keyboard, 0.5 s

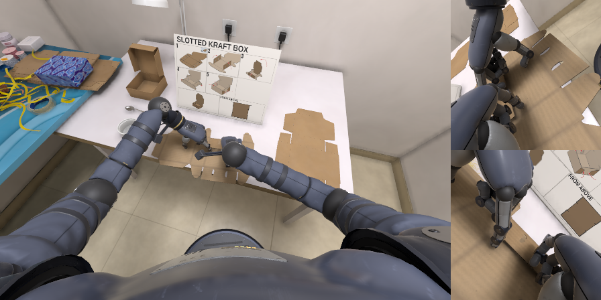R 5 625 360, 0 100 2, -6 -2 100, 30, tips 16 16 107, 16 78 107, 6 44 75, -10 40 66, -21 39 59. L -113 615 389, 0 100 0, -99 0 16, 61, tips 15 5 124, 15 -99 125, 6 -44 74, -10 -40 66, -21 -39 60. Base. Head -5 58. Camera 1344, 0 85 53, 100 0 0

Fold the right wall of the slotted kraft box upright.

R> a8 r24 s56 i12 j1 L> x4 thumb 1 -1 1 index -1 1 0
